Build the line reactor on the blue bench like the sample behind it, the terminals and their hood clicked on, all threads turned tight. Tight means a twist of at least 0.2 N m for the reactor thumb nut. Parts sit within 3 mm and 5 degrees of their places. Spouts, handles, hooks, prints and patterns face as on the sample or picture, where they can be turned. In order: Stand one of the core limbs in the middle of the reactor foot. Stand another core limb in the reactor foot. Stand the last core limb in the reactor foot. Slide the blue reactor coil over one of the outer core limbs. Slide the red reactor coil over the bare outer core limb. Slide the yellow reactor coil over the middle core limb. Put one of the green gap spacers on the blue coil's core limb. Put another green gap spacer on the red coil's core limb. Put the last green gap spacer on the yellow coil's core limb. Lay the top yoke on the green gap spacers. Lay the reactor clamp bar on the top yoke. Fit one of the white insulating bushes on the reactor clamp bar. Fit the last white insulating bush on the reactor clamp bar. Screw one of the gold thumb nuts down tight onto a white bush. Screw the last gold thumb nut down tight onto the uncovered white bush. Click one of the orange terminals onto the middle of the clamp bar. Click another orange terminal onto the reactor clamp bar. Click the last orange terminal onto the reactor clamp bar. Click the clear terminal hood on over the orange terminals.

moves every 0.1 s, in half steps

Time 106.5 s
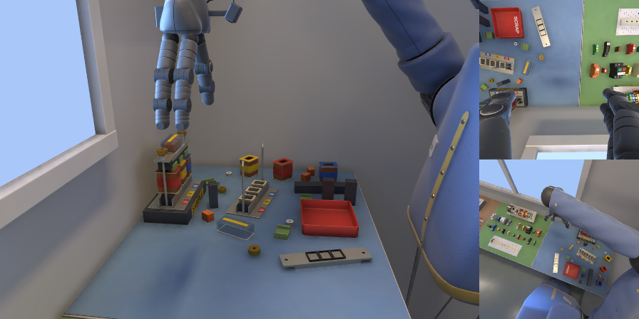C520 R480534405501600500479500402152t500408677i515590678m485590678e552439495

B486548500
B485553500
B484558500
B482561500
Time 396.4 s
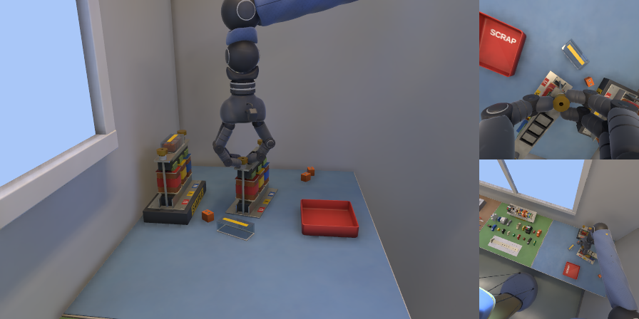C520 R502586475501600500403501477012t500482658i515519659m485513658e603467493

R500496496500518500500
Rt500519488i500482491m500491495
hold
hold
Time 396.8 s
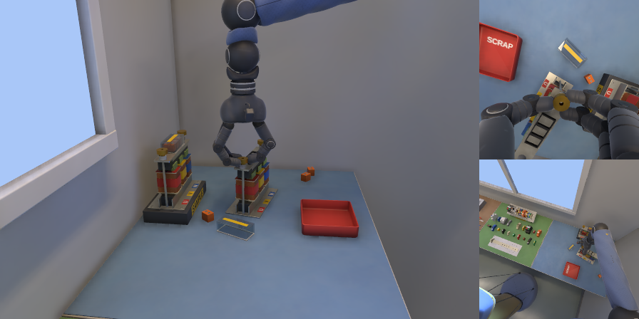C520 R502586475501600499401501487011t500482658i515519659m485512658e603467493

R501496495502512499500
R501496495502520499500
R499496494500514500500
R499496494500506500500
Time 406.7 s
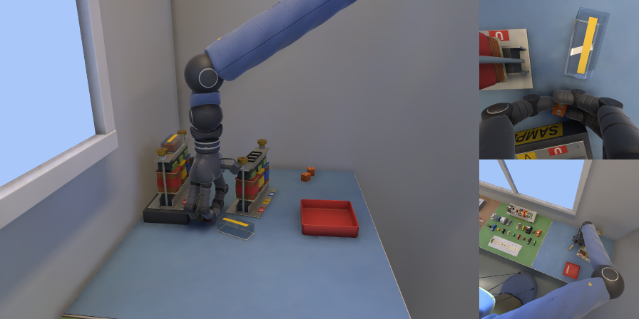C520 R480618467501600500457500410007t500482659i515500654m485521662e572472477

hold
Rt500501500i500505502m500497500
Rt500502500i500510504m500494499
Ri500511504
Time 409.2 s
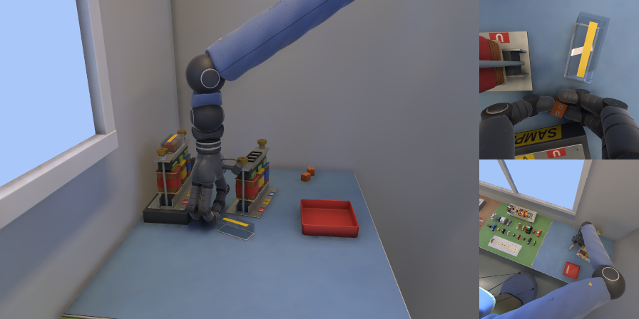C520 R481618466501600500459500409008t500482658i515507659m485518660e572471477

Rt500518488i500488492m500482490
Rt500519488i500490495m500479489
Rt500519488i500495499m500477489
Rm500477488
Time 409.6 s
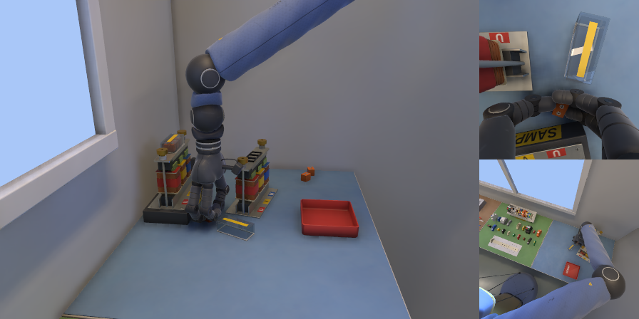C520 R481618466501600500459500409002t500485658i515498654m485520661e572471477

Rt500520487i500496499m500475487
Rt500520486i500495498
R502492496
R504470500t500521486m500474486
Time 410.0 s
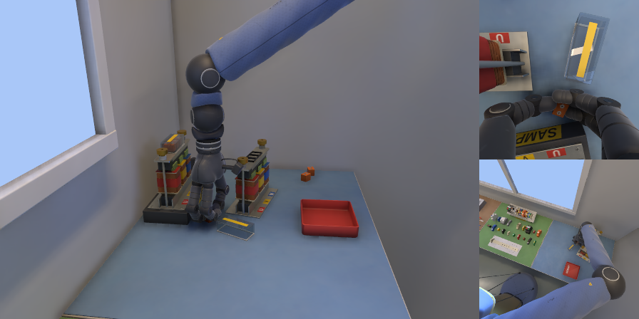C520 R481618466501600500459500409002t500485659i515498655m485520662e572471477

R508442505500498500500
R517418513500492500500
R526404520500490500500t500521485i500494498m500472485
R530398524500488500500e539446526
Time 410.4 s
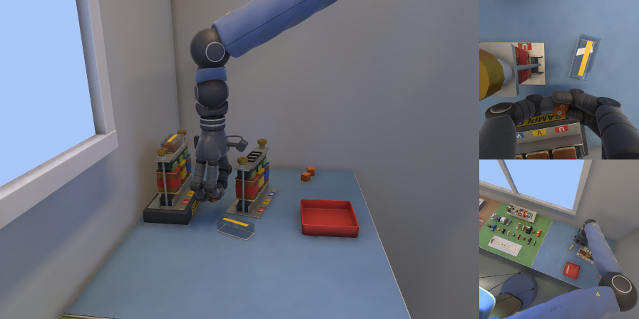C520 R484602469500600500463500407001t500486659i515498656m485520662e580462482

R531398526499488498500
R531400528499488498500
R536408532499484498500
R551432547501478497500
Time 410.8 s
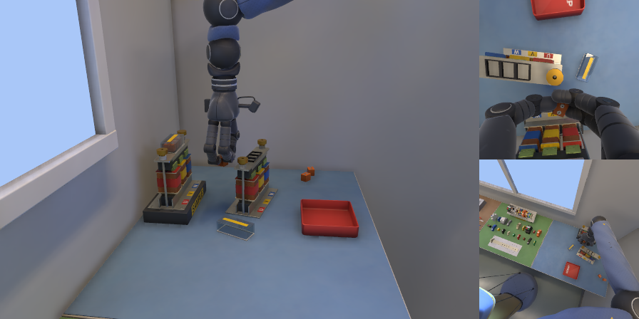C520 R490583475500600500471500404001t500485660i515498656m485520663e592451488

R566462561501474497500e562480526
R573490568499470498500e564490525
R570508568500470500500
R553524550502478499500
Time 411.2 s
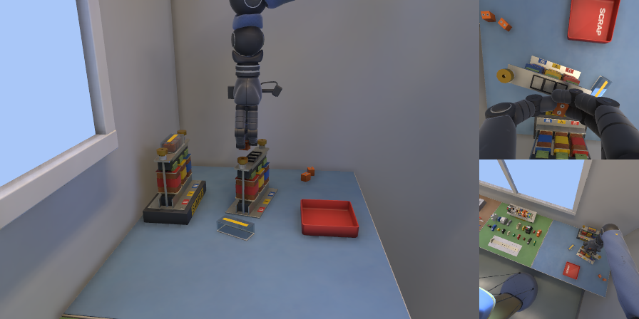C520 R506578490500600499494499400001t500485660i515498656m485520663e607449494

R533528529502486499500t500521484i500496498m500472483
R516518511
hold
hold
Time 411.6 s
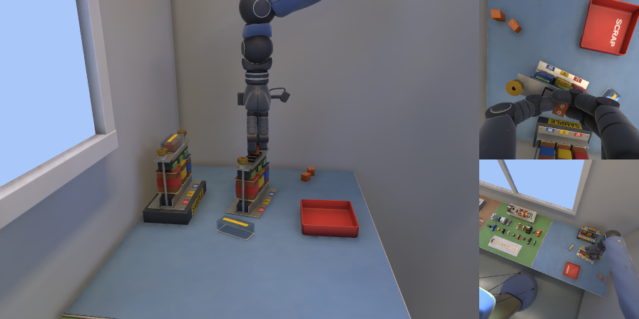C520 R511582495500600500501500400001t500485660i515498656m485520663e610450495

R502496496
hold
R502500499500498500500
R502502499
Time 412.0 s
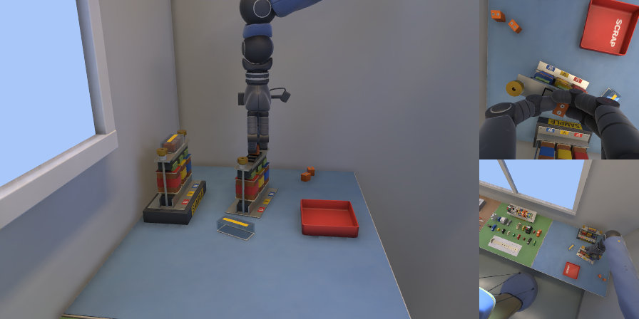C520 R511583495500600500501500400001t500485660i515498656m485520663e610450495

R501506497
R501508497
Ri500497499
Ri500493495
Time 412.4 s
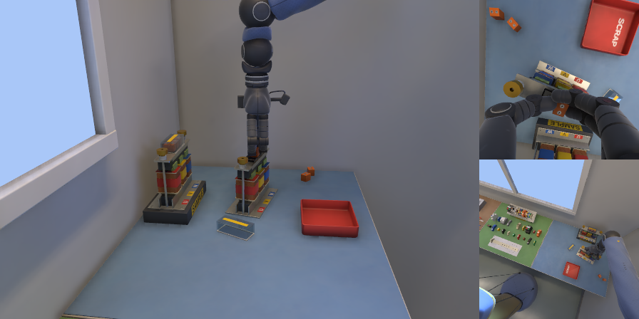C520 R511584495501600500502500400000t500486660i515497656m485520663e609451495

hold
Rt500521485m500473484
Rt500516489i500495496m500479489
Rt500506497i500498499m500492497
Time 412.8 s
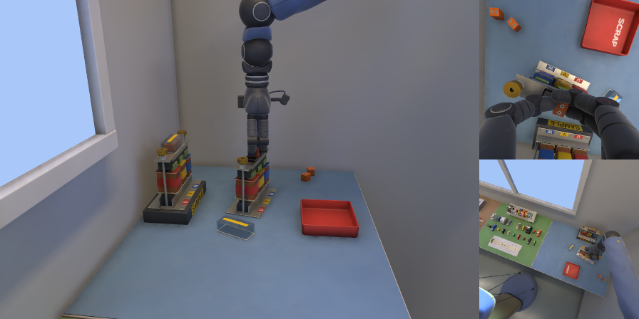C520 R511584495500600500502500400000t500486660i515497656m485520663e609451495

R502494496t500499500i500501500m500501500
R502492496t500498500i500502500m500502500
R501492497t500496500i500504500m500503500
R501492497t500496499i500505500m500504499
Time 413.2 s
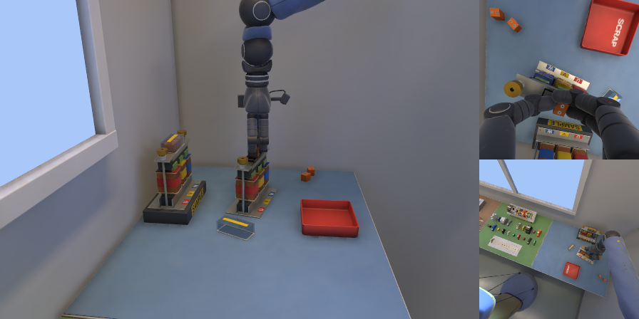C520 R511584495500600500502500400005t500483660i515499656m485522663e610451495

R502490496t500495499i500520503m500506498
R502482496m500503498
R501478497500492500500i500514503m500498498
R494484494500458500500i500506502m500494499e485488495
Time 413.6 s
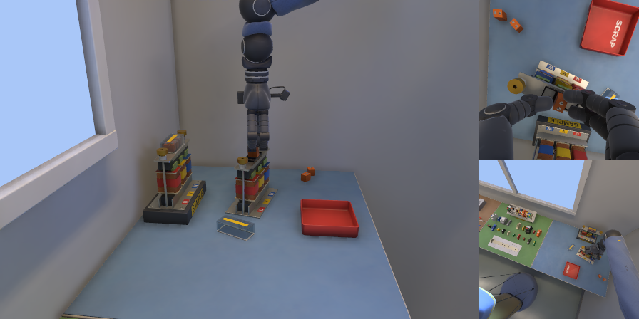C520 R510581495500600500504500400020t500478659i515517659m485526661e610450495

R488494491500424500500m500494499e471486490
R484496489502408499500t500501500e468486489
R487496487502404499500t500501500e471490490
R493496488500432500500i500501500e479492492
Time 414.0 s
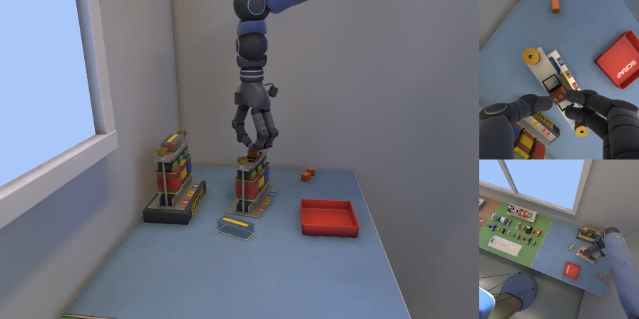C520 R507581493501600500564500423018t500479659i515519660m485520660e605446494

R500496493500472500500
hold
hold
R501498497t500502500i500499500m500498500
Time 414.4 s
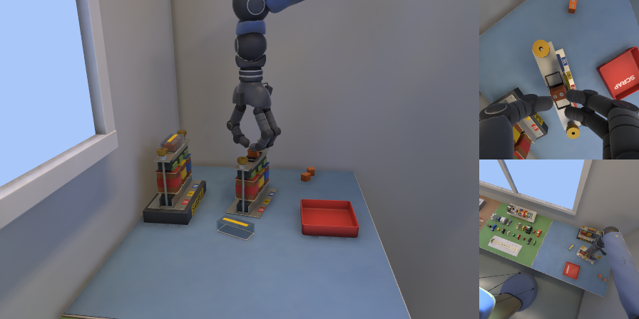C520 R507580493501600500573499432019t500479659i515519660m485520660e605445493

R501498497500502500500t500505500i500495500m500495500e498518501
R501500497e502526503
R503502498t500504500i500495500m500495500e498520501
R502504496t500503500i500495500m500495500
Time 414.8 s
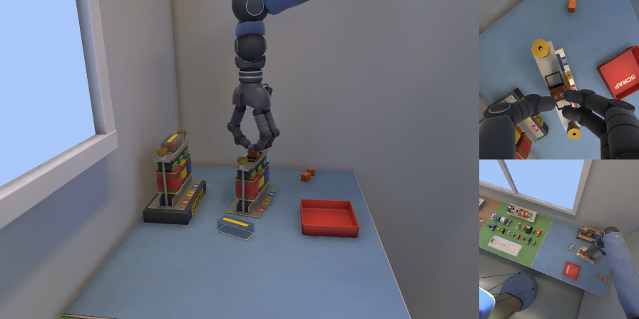C520 R507581493501600500573499431009t500484659i515515660m485515660e605448494

R501504497t500503500i500496501m500495500
R501510497t500504500i500497501m500495500
R501516497t500504500i500496500m500495500
R502522496i500496501m500496500
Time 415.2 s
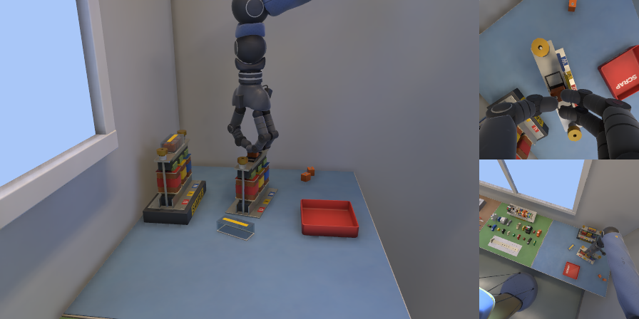C520 R507582493501600500573499431002t500487658i515511659m485510660e605449494

R503526498t500503501
R506526499i500498502
Rt500500503
hold
